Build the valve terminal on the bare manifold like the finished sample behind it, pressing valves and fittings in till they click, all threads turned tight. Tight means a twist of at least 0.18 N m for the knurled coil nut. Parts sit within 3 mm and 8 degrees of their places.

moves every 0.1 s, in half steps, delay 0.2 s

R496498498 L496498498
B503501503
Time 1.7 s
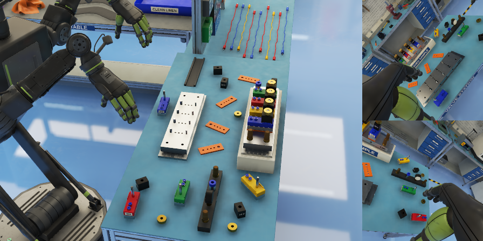C538 R440716534500600500584500446096t515488623i521606624m504606625r487607622l472604602e359699511 L442704619500600500416500554096t515512623i521394624m504394625r487393622l472396602e403661707

B511504510
L500498500 B522509521
B533514531
B542518539
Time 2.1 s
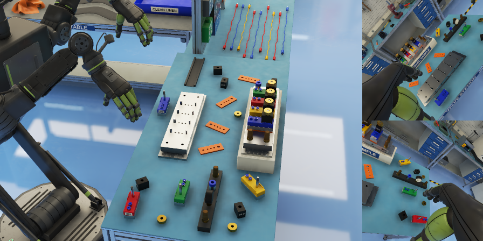C538 R445715536501600500586499449096t515488623i521606624m504606625r487607622l472604602e367699510 L445703622501600500414500551096t515512623i521394624m504394625r487393622l472396602e405661708

B548521544
B552522548
R498496504 B553523550
B551522549
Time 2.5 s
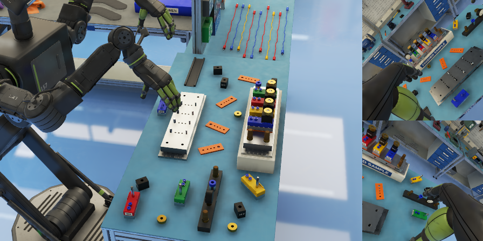C538 R479716549500600500592500460096t515488623i521606624m504606625r487607622l472604602e403699514 L468704634500600500408500539096t515512623i521394624m504394625r487393622l472396602e415661715

B547521545
B542518540
B535515533
B526511524
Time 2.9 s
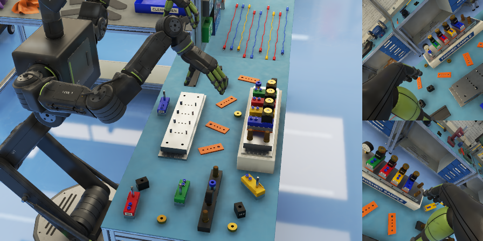C538 R511716569500600500596500474096t515488623i521606624m504606625r487607622l472604602e440699522 L488704651500600500404500526096t515512623i521394624m504394625r487393622l472396602e423661723

B515506514
hold
hold
hold
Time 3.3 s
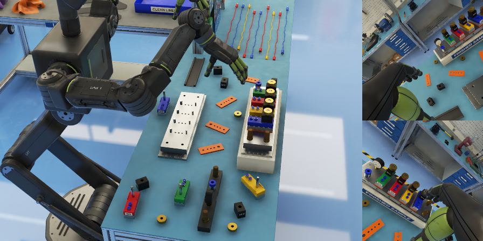C538 R521716577500600500598500479096t515488623i521606624m504606625r487607622l472604602e453699526 L495704657500600500402500521096t515512623i521394624m504394625r487393622l472396602e426661726

R500500500
hold
hold
hold
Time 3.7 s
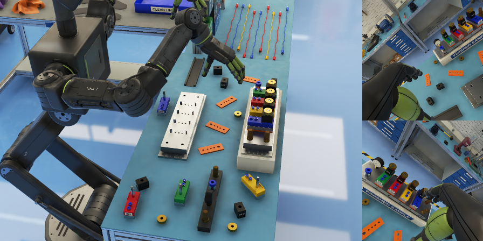C538 R520716576500600500598500478096t515488623i521606624m504606625r487607622l472604602e453699526 L493703657500600500402500522096t515512623i521394624m504394625r487393622l472396602e426661726

hold
hold
hold
R498502499 L498502499
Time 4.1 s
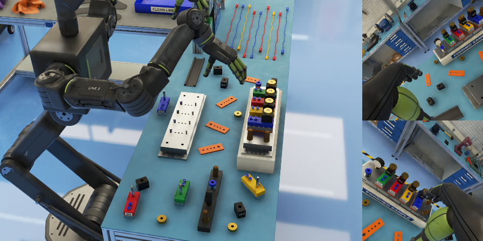C538 R520716576500600500598500478096t515488623i521606624m504606625r487607622l472604602e453699526 L494704657500600500402500522096t515512623i521394624m504394625r487393622l472396602e426661726

R500514500e502516501 L500514500e503514499
R498530499e500532500 L498530499e501530498
R496540498e500540500 L496538498e501540498
R496534498e500538500 L496534498e501540498
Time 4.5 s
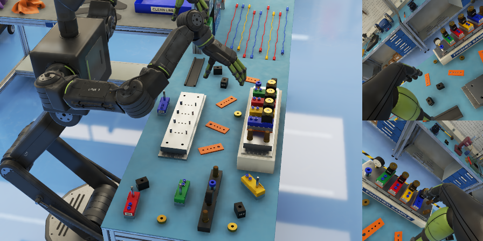C538 R521720576500600500598500478096t515488623i521606624m504606625r487607622l472604602e453703526 L494708657500600500402500522096t515512623i521394624m504394625r487393622l472396602e426664726

R496522498e501528503 L496522498e501530498
hold
L499498497
hold
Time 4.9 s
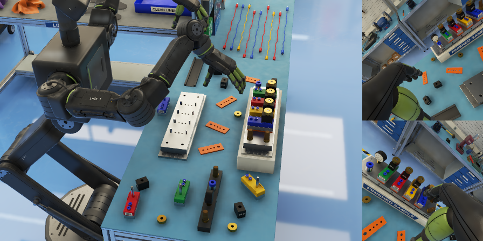C538 R520725576500600500598500478096t515488623i521606624m504606625r487607622l472604602e453709526 L494713657500600500402500522096t515512623i521394624m504394625r487393622l472396602e426671726

L496500498
hold
hold
L497498505
L496498516500502500500
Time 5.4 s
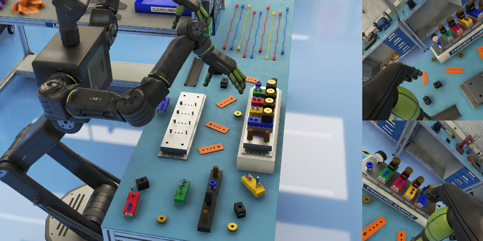C538 R520725576500600500598500478096t515488623i521606624m504606625r487607622l472604602e453709526 L494713657500600500402500522096t515512623i521394624m504394625r487393622l472396602e426670726

L497498530500506500500
L496498545502510501500
L495502555503512499500
L492508561500514500500e498574550
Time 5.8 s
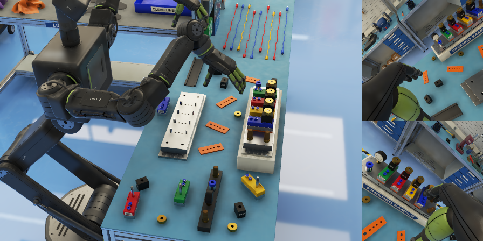C538 R520725576500600500598500478096t515488623i521606624m504606625r487607622l472604602e453709526 L494713662500600500403500525096t515512623i521394624m504394625r487393622l472396602e425676731

L490516562500518500500e500586549
L490522560502520501500e503592544
L490528553501524503500
L491534545501526503500
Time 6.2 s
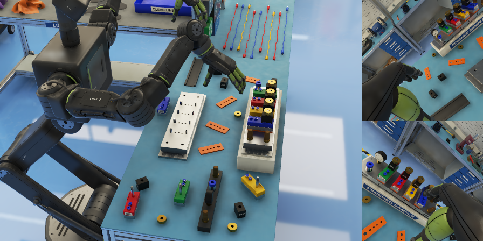C538 R520725576500600500598500478096t515488623i521606624m504606625r487607622l472604602e453709526 L492716676500600501407500536096t515512623i521394624m504394625r487393622l472396602e424695742

L492538534500528500500
L491538522500528500500
L493534514500526500500
L494528508501524498500
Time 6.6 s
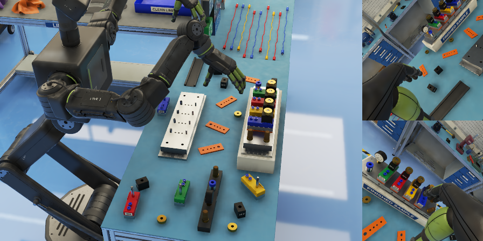C538 R520725576500600500598500478096t515488623i521606624m504606625r487607622l472604602e453709526 L491724686499600500416499554096t515512623i521394624m504394625r487393622l472396602e427716747

L496522504501518498500
L496514500501512498500e510538498
L496506498500506500500e508520497
hold
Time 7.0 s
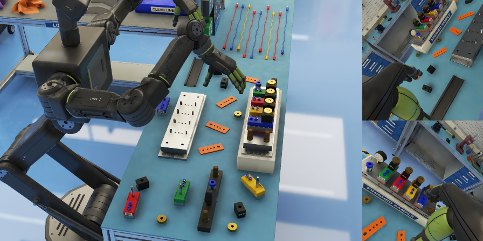C538 R520725576500600500598500478096t515488623i521606624m504606625r487607622l472604602e453709526 L490730688500600500426500567096t515512623i521394624m504394625r487393622l472396602e430727747

L498498499500500500500
hold
hold
hold
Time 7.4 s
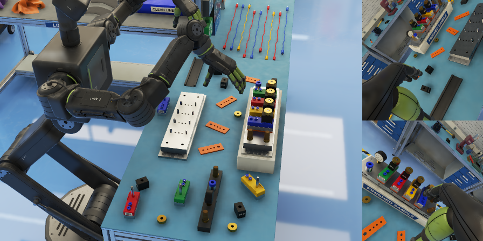C538 R520725576500600500598500478096t515488623i521606624m504606625r487607622l472604602e453709526 L490731688500600500427500568096t515512623i521394624m504394625r487393622l472396602e431728747

hold
L496494496
hold
hold
hold
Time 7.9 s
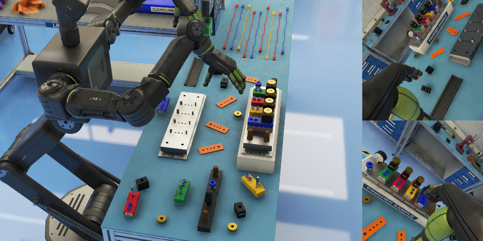C538 R520725576500600500598500478096t515488623i521606624m504606625r487607622l472604602e453709526 L490730688500600500427500568096t515512623i521394624m504394625r487393622l472396602e430727747

hold
R497500501502500501500
R497502505506500501500
R495504511510502503500e500500500
R495506515513504504500e498496499
R494508521520504505500e500498500
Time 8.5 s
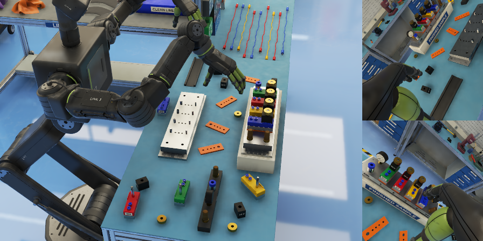C538 R520726578499600504597502478096t515488623i521606624m504606625r487607622l472604602e453709526 L490730688500600500427500568096t515512623i521394624m504394625r487393622l472396602e430727747

R491510527525506508500e500498500
R490510533529508510500e500500500
R488510539532508511500e502502501
R485510544537510516500e497500496
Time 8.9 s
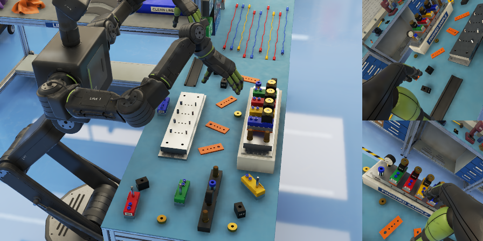C538 R519729585494597521596512475096t515488623i521606624m504606625r487607622l472604602e452709526 L490730688500600500427500568096t515512623i521394624m504394625r487393622l472396602e430727747

R484506546541514520500e500498500
R482502549545518522500e497498496
R481498551548522526500e497500496
R481490551551526532500e499502497
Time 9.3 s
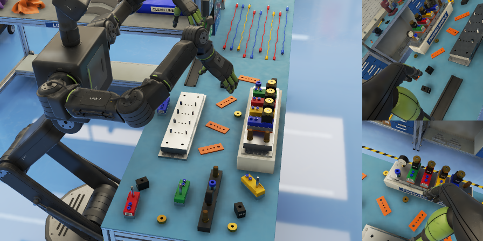C538 R515730596484585551590534472096t515488623i521606624m504606625r487607622l472604602e452709525 L490730688500600500427500568096t515512623i521394624m504394625r487393622l472396602e430727747

R483486552554528536500e499502497
R486480551556532541500e499502497
R490472547558536549500e497500496 L496498498
R495462542560538554500e499500497
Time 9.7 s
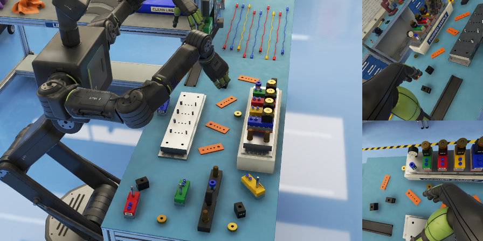C538 R512727610480552583570567475096t515488623i521606624m504606625r487607622l472604602e452709524 L490730688500600500427500568096t515512623i521394624m504394625r487393622l472396602e430727747

R500458536560540559500e496500494
R508454529561544566500e496500494
R520450519560546572500e497500496
R530448508562546578500e499500497
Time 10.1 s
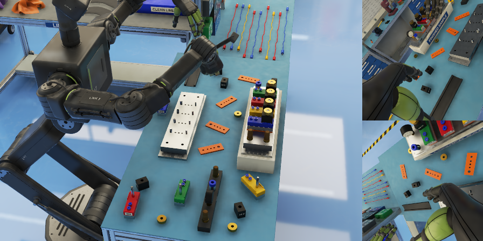C538 R514716619498503600527596498096t515488623i521606624m504606625r487607622l472604602e451709523 L490730688500600500427500568096t515512623i521394624m504394625r487393622l472396602e431728747

R541448498564546583500e497500496
R550452489566546588500e497500496
R559456480567548591500e500496500
R567462473569548594500e501492503
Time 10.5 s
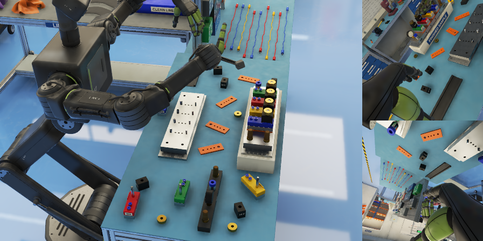C538 R525704619543469585474586545096t515488623i521606624m504606625r487607622l472604602e450708522 L490730688500600500427500568096t515512623i521394624m504394625r487393622l472396602e431728747

R573472465574548599500e502492505
R578486456577550601500e502494505
R575500448579550602500e502494505
R567516442582548601500e502492505
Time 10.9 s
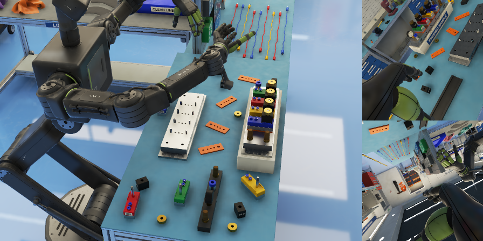C538 R543699610589483543459518590096t515488623i521606624m504606625r487607622l472604602e450707523 L490730688500600500427500568096t515512623i521394624m504394625r487393622l472396602e431728747

R561532436584548597500
R552546434585550595500
R541554435584552593500
R528562434584556588500e499488506
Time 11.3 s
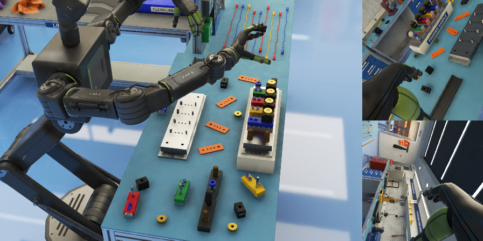C538 R558708595592538514510445583096t515488623i521606624m504606625r487607622l472604602e450705524 L490730688500600500427500568096t515512623i521394624m504394625r487393622l472396602e431728747

R518562428576560580500e500490504
R506556425565562568500e499492502
R497540425547560554500
R489528423528556543500
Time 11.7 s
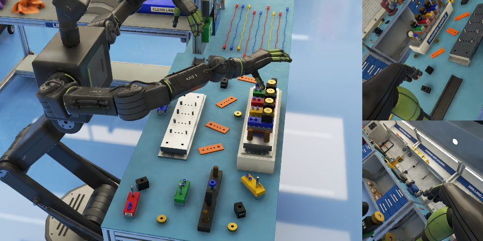C538 R561723579561578514574437525096t515488623i521606624m504606625r487607622l472604602e450702525 L490730688500600500427500568096t515512623i521394624m504394625r487393622l472396602e431728747

R481514426514550534500
R476508428508546529500e496494498
R471506432505542527500e498498499
R466506438503538526500e498496499
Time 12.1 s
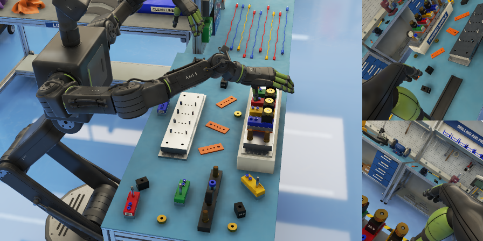C538 R557729563542590507590459483096t515488623i521606624m504606625r487607622l472604602e449701524 L490730688500600500427500568096t515512623i521394624m504394625r487393622l472396602e431728747

R462502446503534526500e497490501
R460502449504532524500e498494499
R460502455503530521500e498498499
R459502462503528521500e499496502
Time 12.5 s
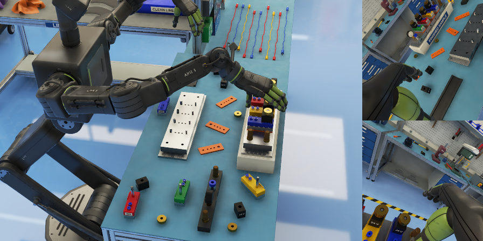C538 R549730551525597501588478458096t515488623i521606624m504606625r487607622l472604602e448699523 L490730688500600500427500568096t515512623i521394624m504394625r487393622l472396602e431728747

R460500467502524519500e501494503
R462498472501520516500e498496499
R465498476501518516500e498500499
R468496480502516514500
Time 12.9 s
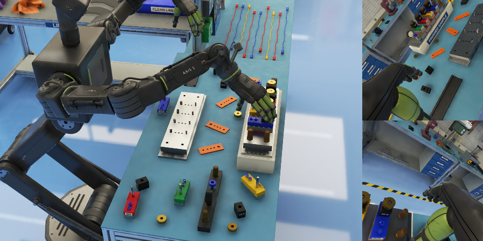C538 R540731544511599499581490442096t515488623i521606624m504606625r487607622l472604602e447699522 L490730688500600500427500568096t515512623i521394624m504394625r487393622l472396602e431728747

R472498484501512512500
R478498487500510509500
R482496491501508507500
R487496494500506504500
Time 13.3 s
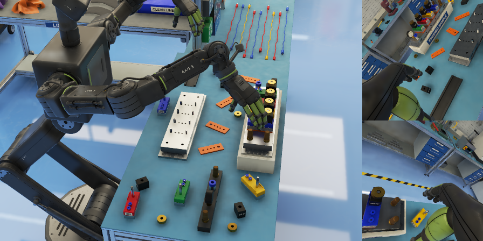C538 R534731540502600500575498434096t515488623i521606624m504606625r487607622l472604602e447698522 L490730688500600500427500568096t515512623i521394624m504394625r487393622l472396602e431728747

hold
R496498498
hold
hold
hold
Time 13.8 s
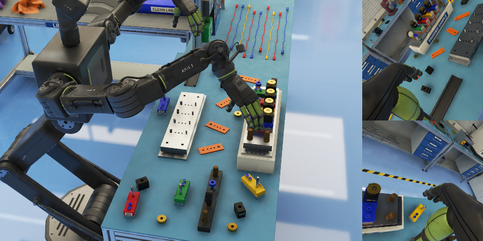C538 R533730540500600499573500432096t515488623i521606624m504606625r487607622l472604602e447698522 L490730688500600500427500568096t515512623i521394624m504394625r487393622l472396602e431728747

hold
R495496497
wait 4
Ri498500500m500487500r500495501
Ri496500500m500461491r500472499l501485506
Ri495500500m501443468r501440477l505454502
Ri496500500m502452453r502440452l507436478
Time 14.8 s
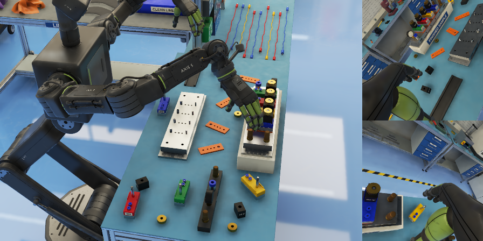C538 R532730539500600499573500432096t515488623i520606624m504600625r487604622l472604602e447698522 L490730688500600500427500568096t515512623i521394624m504394625r487393622l472396602e431728747

Rm502475459r504464447l506451454
Rr503491465
Rm501499492r500500487l501499476
Rl500501492
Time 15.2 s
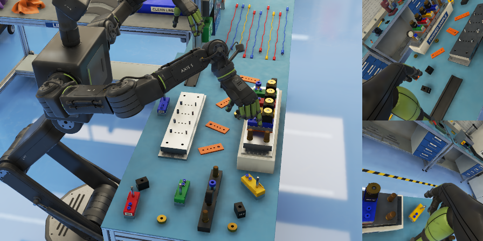C538 R532730539500600499573500432072t515488623i516605624m506544579r490540573l478537574e447698522 L490730688500600500427500568096t515512623i521394624m504394625r487393622l472396602e431728747

R496502500502502501500t500509501i500486501m500500499r500500499
R488514505502506501500t500512501i500483499r500500499l500500498
R480526513500510500500t500514501i500485496
R473536518500514500500t500510497i500486484
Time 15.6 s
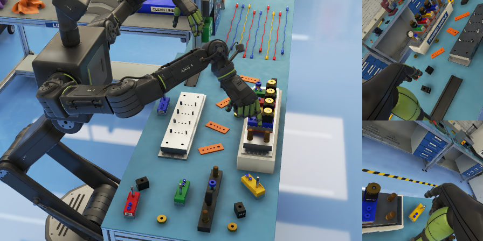C538 R532731540500600500572500431063t515492624i515598625m506544574r490540567l478539560e447698522 L490730688500600500427500568096t515512623i521394624m504394625r487393622l472396602e431728747

R469544523500518500500t500511491i501488484
R468550524500520500500t501513483i501491488
R467552526502520501500
R464554527502520501500t500506495i500498499
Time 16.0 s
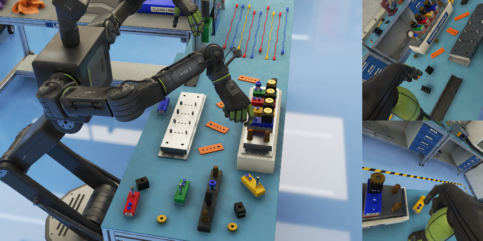C538 R527740544500600500564500423037t516508619i516578609m506544574r490540566l478539559e447701521 L490730688500600500427500568096t515512623i521394624m504394625r487393622l472396602e431728747

R464554527500522500500t500512499i502488496m500500498r500500498l501501499
R464554527500522500500t500502499i500499500m499500500r499500500l501500500
R467554526502520501500t500509496i501492498m500500498r500500499l501500499
R467554526502520501500t500496497i499507502m500500501r500500501l500500501e511520510
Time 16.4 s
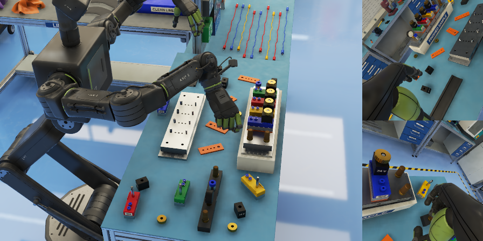C538 R519752551501600500550500414022t516520610i517570606m506544573r490540565l479539559e449706521 L490730688500600500427500568096t515512623i521394624m504394625r487393622l472396602e431728747

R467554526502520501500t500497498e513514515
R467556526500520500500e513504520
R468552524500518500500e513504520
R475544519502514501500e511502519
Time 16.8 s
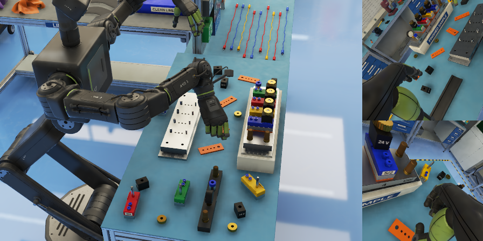C538 R513765557501600501537500407025t516519606i517575607m506544574r490540566l479539560e452710524 L490730688500600500427500568096t515512623i521394624m504394625r487393622l472396602e431728747

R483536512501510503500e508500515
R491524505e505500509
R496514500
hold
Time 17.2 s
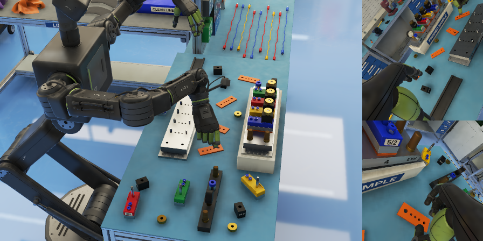C538 R508774561500600500528500404027t516518606i516576607m506544574r490540566l479539560e454710527 L490730688500600500427500568096t515512623i521394624m504394625r487393622l472396602e431728747

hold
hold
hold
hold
